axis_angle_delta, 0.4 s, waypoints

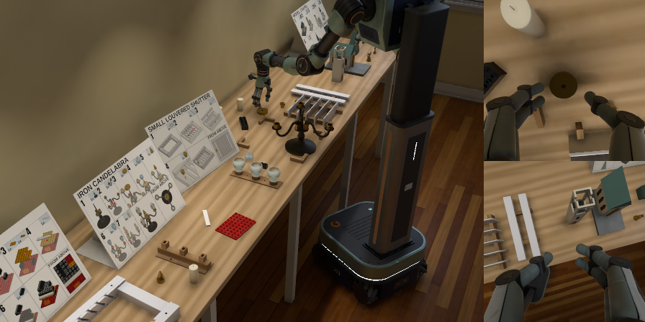R 464 -216 279, 35 2 -94, 32 -94 10, 35, tips 0 -26 146, 12 26 147, -12 25 146. L 536 319 57, 0 0 -100, 34 -94 0, 60, tips 0 40 145, 12 -38 147, -12 -38 147. Base. Camera -1657 1853 1424, 71 -46 -54, -54 -84 0

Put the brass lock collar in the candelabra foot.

right position: 0.0 0.0 0.0; rotation: -0.55 -0.83 -0.03 0.1; gripper: 3.5; thumb: 0.0 0.0 0.0; index: 0.0 0.0 0.0; middle: 0.0 0.0 0.0
left position: 0.0 0.0 -0.5; gripper: 7.0; thumb: 0.0 0.5 0.0; index: 0.0 -0.5 0.0; middle: 0.0 -0.5 0.0
base: 0.0 0.0 0.0
